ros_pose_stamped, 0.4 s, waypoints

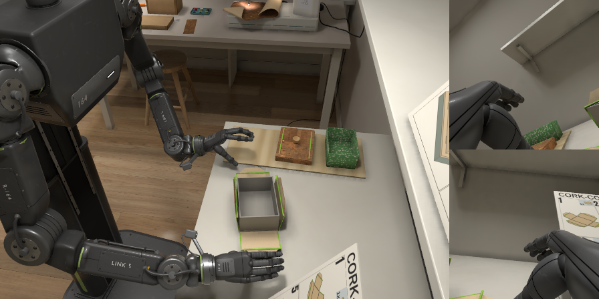R 549 -138 861, 57 63 -52, 76 -17 62, 81, tips 12 -10 103, 17 88 105, 3 90 105, -11 90 102, -23 88 86. L 414 185 875, 90 8 -42, -39 -27 -88, 81, tips 13 11 103, 17 -88 105, 4 -90 105, -10 -90 102, -23 -85 87. Base. Camera 632 -608 1602, -25 71 -66, 95 30 -3
right_pose: {position: {x: 0.5495, y: -0.1382, z: 0.8608}, orientation: {x: -0.591, y: -0.642, z: -0.488, w: 0.004}}
right_gripper: {position: 0.0806}
right_thumb: {thumb_x: 0.0124, thumb_y: -0.0101, thumb_z: 0.1034}
right_index: {index_x: 0.0174, index_y: 0.0880, index_z: 0.1046}
right_middle: {middle_x: 0.0033, middle_y: 0.0897, middle_z: 0.1053}
right_ring: {ring_x: -0.0109, ring_y: 0.0902, ring_z: 0.1023}
right_little: {little_x: -0.0234, little_y: 0.0877, little_z: 0.0858}
left_pose: {position: {x: 0.4136, y: 0.1848, z: 0.8755}, orientation: {x: -0.684, y: 0.492, z: -0.409, w: 0.351}}
left_gripper: {position: 0.0806}
left_thumb: {thumb_x: 0.0126, thumb_y: 0.0107, thumb_z: 0.1032}
left_index: {index_x: 0.0173, index_y: -0.0878, index_z: 0.1047}
left_middle: {middle_x: 0.0036, middle_y: -0.0896, middle_z: 0.1053}
left_ring: {ring_x: -0.0104, ring_y: -0.0904, ring_z: 0.1022}
left_little: {little_x: -0.0229, little_y: -0.0855, little_z: 0.0870}
base: {forward: 0.0000, left: 0.0000, turn_left: 0.000}

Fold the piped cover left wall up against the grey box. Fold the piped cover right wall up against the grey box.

right_pose: {position: {x: 0.5501, y: -0.1389, z: 0.8605}, orientation: {x: -0.592, y: -0.642, z: -0.488, w: 0.002}}
right_thumb: {thumb_x: 0.0122, thumb_y: -0.0100, thumb_z: 0.1034}
right_index: {index_x: 0.0174, index_y: 0.0900, index_z: 0.1037}
right_middle: {middle_x: 0.0037, middle_y: 0.0903, middle_z: 0.1057}
right_ring: {ring_x: -0.0109, ring_y: 0.0907, ring_z: 0.1021}
right_little: {little_x: -0.0234, little_y: 0.0878, little_z: 0.0859}
left_pose: {position: {x: 0.4126, y: 0.1849, z: 0.8738}, orientation: {x: -0.684, y: 0.491, z: -0.408, w: 0.353}}
left_thumb: {thumb_x: 0.0124, thumb_y: 0.0107, thumb_z: 0.1032}
left_index: {index_x: 0.0173, index_y: -0.0896, index_z: 0.1046}
left_middle: {middle_x: 0.0037, middle_y: -0.0897, middle_z: 0.1053}
left_little: {little_x: -0.0234, little_y: -0.0878, little_z: 0.0860}
base: {forward: 0.0001, left: -0.0002, turn_left: 0.000}
